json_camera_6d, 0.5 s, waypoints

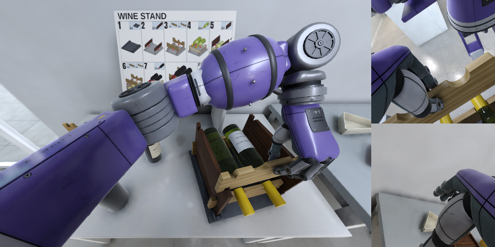R 441 -62 237, 22 46 86, 52 -80 29, 96, tips 15 -12 123, 21 106 124, 4 106 125, -13 107 122. L 204 92 273, -1 73 68, -18 -67 72, 7, tips 15 -34 124, 21 -56 126, 4 -56 125, -13 -55 122. Base. Head 0 43. Camera 512, 0 -73 -68
{"right": {"position": [0.441, -0.062, 0.237], "rotation": [-0.826, -0.384, 0.412, 0.520, -0.802, 0.294], "gripper": 0.096, "thumb": [0.015, -0.012, 0.123], "index": [0.021, 0.106, 0.124], "middle": [0.004, 0.106, 0.125], "ring": [-0.013, 0.107, 0.122]}, "left": {"position": [0.204, 0.092, 0.273], "rotation": [-0.983, 0.118, -0.137, -0.181, -0.670, 0.720], "gripper": 0.007, "thumb": [0.015, -0.034, 0.124], "index": [0.021, -0.056, 0.126], "middle": [0.004, -0.056, 0.125], "ring": [-0.013, -0.055, 0.122]}, "base": [0.000, 0.000, 0.000], "head": [0.001, 0.751]}

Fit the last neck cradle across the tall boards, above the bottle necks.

{"right": {"position": [0.440, -0.061, 0.237], "rotation": [-0.826, -0.384, 0.412, 0.520, -0.802, 0.293], "gripper": 0.096, "thumb": [0.015, -0.012, 0.123], "index": [0.021, 0.106, 0.124], "middle": [0.004, 0.106, 0.125], "ring": [-0.013, 0.107, 0.122]}, "left": {"position": [0.204, 0.106, 0.286], "rotation": [-0.984, 0.118, -0.137, -0.181, -0.670, 0.720], "gripper": 0.000, "thumb": [0.016, -0.052, 0.118], "index": [0.020, -0.044, 0.121], "middle": [0.004, -0.052, 0.123], "ring": [-0.012, -0.051, 0.121]}, "base": [0.000, 0.000, 0.001], "head": [0.002, 0.751]}
